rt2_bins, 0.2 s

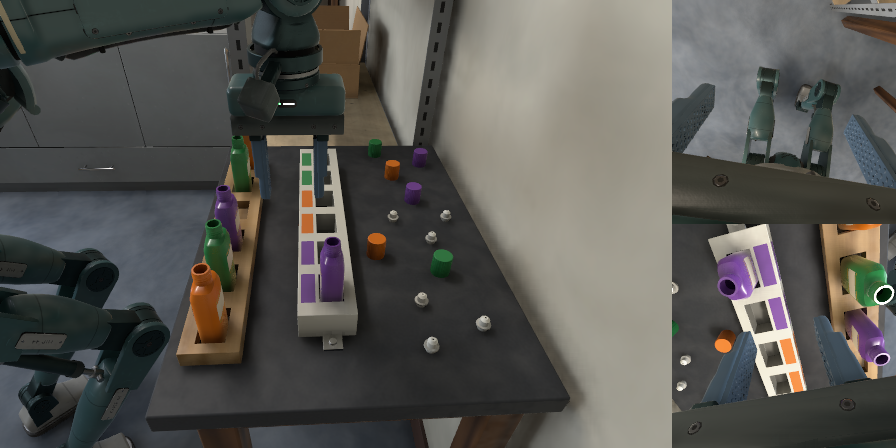R 278 -597 169, 1 0 -100, -73 68 -1, 50. L 398 124 319, 0 0 -100, 0 -100 0, 110. Base. Camera 16 -906 420, 59 54 -60, 69 -72 3

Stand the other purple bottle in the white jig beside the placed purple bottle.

0 124 163 125 129 129 128 140 128 128 128 128 128 128 0 128 128 128
